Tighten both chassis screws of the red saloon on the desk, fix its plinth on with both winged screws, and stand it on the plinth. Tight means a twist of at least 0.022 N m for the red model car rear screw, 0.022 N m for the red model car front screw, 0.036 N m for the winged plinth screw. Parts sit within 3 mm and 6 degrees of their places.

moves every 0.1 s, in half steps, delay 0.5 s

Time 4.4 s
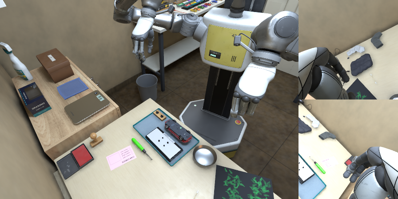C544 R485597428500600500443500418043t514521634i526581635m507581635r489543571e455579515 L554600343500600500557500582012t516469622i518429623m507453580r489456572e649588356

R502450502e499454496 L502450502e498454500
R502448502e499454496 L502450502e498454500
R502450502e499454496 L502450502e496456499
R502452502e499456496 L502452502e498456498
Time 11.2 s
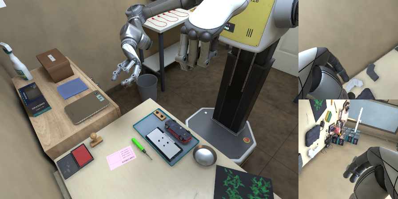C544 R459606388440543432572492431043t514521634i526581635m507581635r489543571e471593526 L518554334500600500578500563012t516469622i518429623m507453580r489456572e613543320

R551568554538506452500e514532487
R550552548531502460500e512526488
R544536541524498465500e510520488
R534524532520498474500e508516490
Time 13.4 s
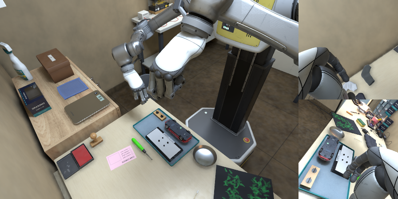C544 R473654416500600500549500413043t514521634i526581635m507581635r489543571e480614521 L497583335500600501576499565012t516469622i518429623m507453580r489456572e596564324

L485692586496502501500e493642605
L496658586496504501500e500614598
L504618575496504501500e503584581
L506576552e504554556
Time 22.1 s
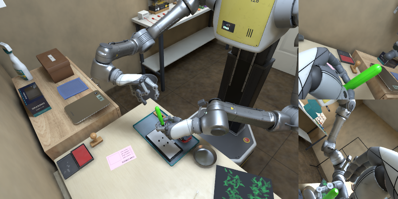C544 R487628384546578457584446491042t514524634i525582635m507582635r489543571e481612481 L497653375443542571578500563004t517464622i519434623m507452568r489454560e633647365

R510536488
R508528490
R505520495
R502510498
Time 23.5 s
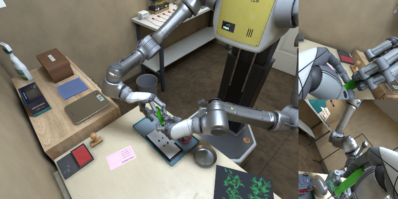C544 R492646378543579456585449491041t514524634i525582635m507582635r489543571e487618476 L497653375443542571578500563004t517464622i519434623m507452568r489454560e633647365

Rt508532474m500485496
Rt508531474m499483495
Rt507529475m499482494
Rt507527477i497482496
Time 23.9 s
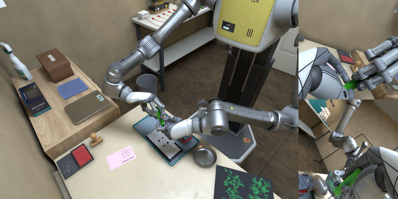C544 R492646378543579456585449491009t519549630i526575637m507574637r489543571e487618476 L497653375443542571578500563004t517463622i519434623m507452568r489454560e633647365

Rt506526479m500481493
hold
Lt502491497i501507497
Lt501497499i500502499
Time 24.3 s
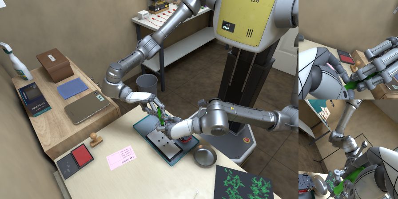C544 R492646378543579456585449491004t520557626i527577637m507578639r489543571e487618476 L497653375443542571578500563004t517463622i519435623m507452568r489454560e633647365

Lt500501500i500499500
hold
Li500499500
Lt500501500i500499500
Lt500502500i500497500
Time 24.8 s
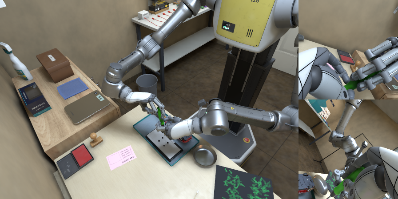C544 R492646378543579456585449491003t521558625i526578638m506578639r489543571e487618476 L497653375443542571578500563005t517464622i519434623m507452568r489454560e633647365

Lt499507500i499494500m500501504r500501503
L500500502t499509499i499492500m500501506r500501506
Lm500500506r500501507
Lt500503500i499497500m500500507r500501506
Lm500500506r500501505
L504496499t500499500m500501505r500501504
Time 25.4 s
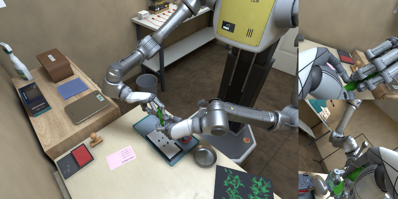C544 R492646378543579456585449491003t521558625i526578638m506578639r489543571e487618476 L497653375443542571578500563009t517467623i519432623m507452568r489454560e633647365

L514488487t500499500
L525480471m500500501
L539472456
L542468452
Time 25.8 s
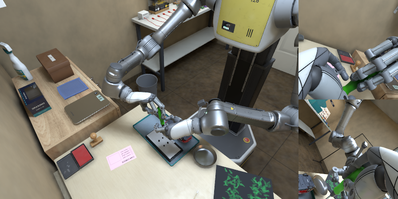C544 R492646378543579456585449491003t521558625i526578638m506578639r489543571e487618476 L497653375443542571578500563020t515475622i518425623m507453576r489455568e633647365

L529478468
hold
hold
L500498502
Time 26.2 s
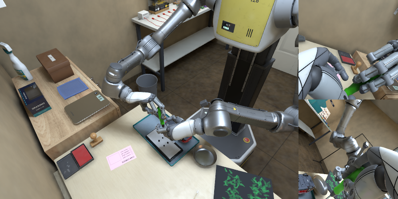C544 R492646378543579456585449491003t521558625i526578638m506578639r489543571e487618476 L500650371443542570578500563019t516474622i517425623m507453580r489456571e637644360

hold
Lt499502503i500495504m500500504
Lt497512510i501484511m499495524
Lt495525512i504472512m498477545
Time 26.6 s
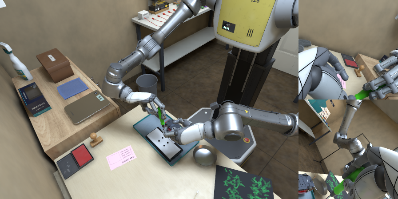C544 R492646378543579456585449491003t521558625i526578638m506578639r489543571e487618476 L505647366443542571578500563019t516474622i517425623m507453580r489456571e641641356

Lt494530508i504474507m499443548
Lt496524501i506482501m499441530
Li505491498m502463508
Li504496499m502483500
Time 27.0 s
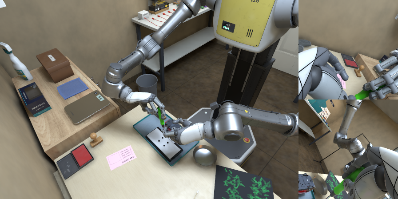C544 R492646378543579456585449491003t521558625i526578638m506578639r489543571e487618476 L505647366443542571578500563022t515475624i517421626m507453583r489456571e641641356

hold
R501498506 L503500504498500498500t500499500i501498499m501503500
R498498525502498500500 L509508515486500488500t501495501i500504500m500510500
R494500546502494500500 L516518530471500477500t501492501i500508501m500511500
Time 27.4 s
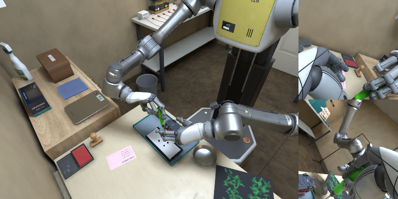C544 R492646378543579456585449491003t521558625i526578638m506578639r489543571e487618476 L505647366443542571578500563097t509507634i523390636m505397636r489456571e641641356

R492500567502492502500e486500543 L522528543459500467500t502490500i500509500m500510500
R490500577502492502500e483500552 L526536550452500460500t502490500i500510500m500505500
R489500583504490499500 L528538552445500455500t502491500i500510500m500505500
R487502584504490499500 L528540552445500455500t501496500i500504500m500504500
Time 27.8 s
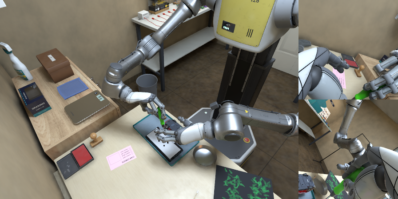C544 R492646379543579456585449491003t521558625i526578638m506578639r489543571e486619478 L505647366444544570578500563102t509509633i526389635m507391635r489456571e641642357

R490502575504490499500 L525538548450500458500t500499500i500499500m500501500
R492500565502492500500 L523534545457500463500t500496500i500501500m500502500r500500499e437494501
R495500552502492500500 L519526535464502470500t500499500i500501500r500501500e443494502
R497500537 L513520526474502478500t500499500i500500499m500501500e456496504
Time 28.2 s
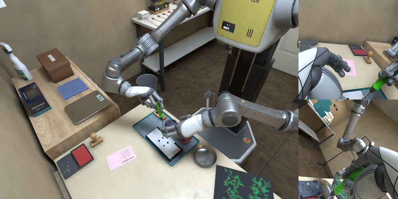C544 R491647390544580459586450494003t521558625i526578638m506578639r489543571e484619486 L510654372455570555578500563081t511498634i525400636m507402635r489456571e638644359

R500498520 L509510515485502486500t500493500i500503500m500505500r500500499
Lt500499500i500501500m500501500r501500500
Lt500501500i500502500m500499500
Lr500500501
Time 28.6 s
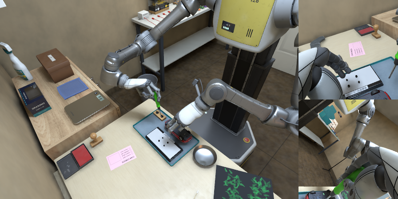C544 R488647406546581464586450498003t521558625i526578638m506578639r489543571e483620497 L516663381479594525577500564073t511493634i525403636m507405635r489456571e627644360

L500502500
L502522502493500505500
L505544503487500508500
L507556503487500508500
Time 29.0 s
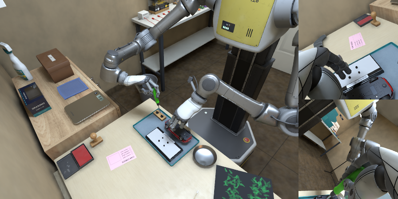C544 R488647411547581465586450500003t521558625i526578638m506578639r489543571e482620500 L518666384489599513578500563065t512489634i525406635m507408635r489457571e622644361

L505556503491500506500
L502550502e514508510
L502536500498500502500e509504504
L502518500e504500501
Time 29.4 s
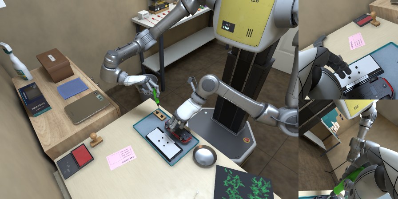C544 R487647411547581465586450500003t521558625i526578638m506578639r489543571e482620500 L518669383487599510578503563069t512492634i525407635m507406635r489457571e624645363

hold
hold
hold
Lt500497500i500504500m500504500
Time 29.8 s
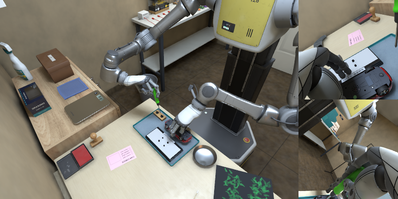C544 R488647411547581465586450500003t521558625i526578638m506578639r489543571e482620500 L518680384484599505577509563069t512492634i525407635m507406635r489457571e628647365

Lt501496500i500506500m500505500
Lt501496500m500505500
Lt501496500i500505500m500505500
Lt501496500i500505500m500505500
Lt501496500i500505500m500505500
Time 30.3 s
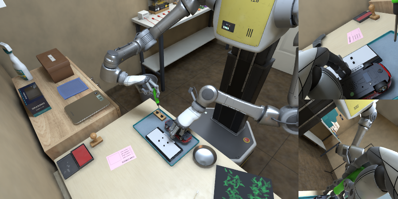C544 R488647411547581465586450500003t521558625i526578638m506578639r489543571e482620500 L518682384484599505577510563069t512492634i525407635m507406635r489457571e628647366

Lt501496500i500499500m500505500
Lt500494499i500502500m500503499
Lt501480497i499509499m500508498r500500497
Lt503467493i499516498m500515496
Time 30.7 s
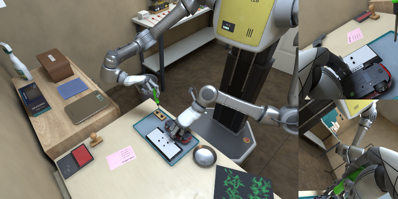C544 R488647411547581465586450500003t521558625i526578638m506578639r489543571e482620500 L518681383484599505577510563057t512487634i525414635m507413636r489457571e628647366

R504500499500492502500 Lt503465492i499518497m499517495r500500497
R509502494497480505500e491484465 Lt503464490i499520496m499520494r500500497
R514504487493468505500e482466446 L500498500499500496500t503464490r500500497
R517506483491458508500e477450431 L498498502498500490500t503464490r500500497
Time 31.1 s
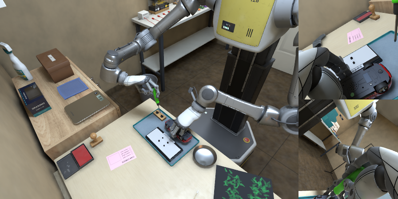C544 R488647411547581465586450500003t521558625i526578638m506578639r489543571e482620500 L518681383484599505577510563054t513486634i525415635m507415636r489457571e628647366

R519508480489448508500e478438415 L495496505497498482500t503464490r500499497
R520508478488442510500e482432404 L493494507494498479500t503464490r500499497
R520508478488440510500e491430398 L492494510490500477500t503464490r500499497
R522510478488438512500e501432398 L494494509486500480500t503464490r500499497
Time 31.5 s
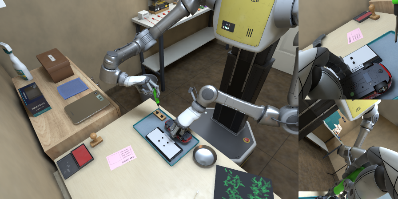C544 R488648410549581468587451508003t521558625i526578638m506578639r489543571e481617495 L518682384484599505577509563051t513483634i526416635m507416635r489457567e628647366

R521512480490444512500e511442406 L496494509485500484500t503464490
R519516484490450512500e515452418 L498494509486500488500t503464490r500499499
R516516487492460510500e518462432 L497494507491500494500t503464490r500498499
R511514492496470509500e518472446 L499496504t503464490
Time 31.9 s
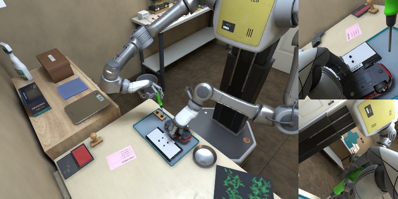C544 R492650406554582481579458544003t521558625i526578638m506578639r489543571e477604477 L517681384496600501577502563051t513483634i526416635m507416635r489456563e618646366

R507510495497480507500e515484463 Lt503464490
Lt503464490
Lt503464490
Lt503464490
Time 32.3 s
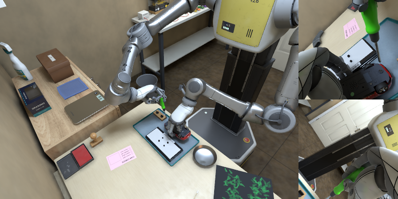C544 R495653403553585494561467572003t521558625i526578638m506578639r489543571e479595464 L516681385506600492577500563051t513483634i526416635m507416635r489455561e612645367

Lt503464490
R502502502 Lt503464490
R504506501498502498500e503498493 Lt503464490
R504510501e504496491 Lt503464490
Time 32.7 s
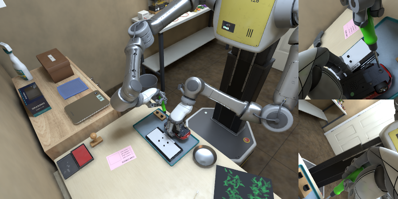C544 R497656402550587500550471581003t521558625i526578638m506578639r489543571e481591458 L516681386507599491577500563051t513483634i526416635m507416635r489453560e611645368

R502510502e506496489 Lt503464490
R504508499e509498484 Lt503464490
R504506499 Lt503464490
R502506502502512498500 Lt503464490
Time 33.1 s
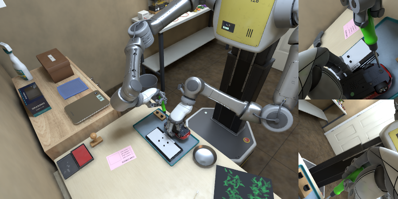C544 R496657402550587500551471581003t521558625i526578638m506578639r489543571e481591457 L516680386507599491577500563051t513483634i526416635m507416635r489453560e611645368

R499508506505532493500 Lt503464490
R496508513510556488500 Lt503464490
R495510519515578481500 Lt503464490
R498510523516590479500 Lt503464490
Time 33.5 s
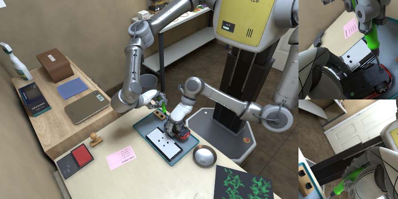C544 R497659402550586499551471581003t521558625i526578638m506578639r489543571e481590456 L516680386507599491577500563051t513483634i526416635m507416635r489453560e611645368

R500510524518594478500e467534640 Lt503464490
R504510524518594478500 Lt503464490
R508510521518594476500e495542662 Lt503464490
R512508522518594476500e515552668 Lt503464490
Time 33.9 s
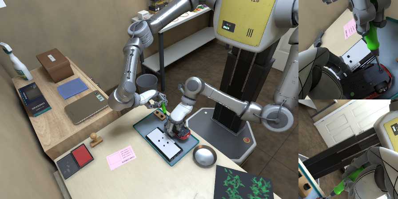C544 R496659402554584489569464563003t521559624i526578638m506578639r489543571e477594467 L516681385507599491577500563051t513483634i526416635m507416635r489453560e611645368

R516508519518594478500e529548666 Lt503464490
R517506517515586481500e527524637 Lt503464490
R516504511511570484500e520502598 Lt503464490
R511504506508546488500e510492555 Lt503464490i498520496
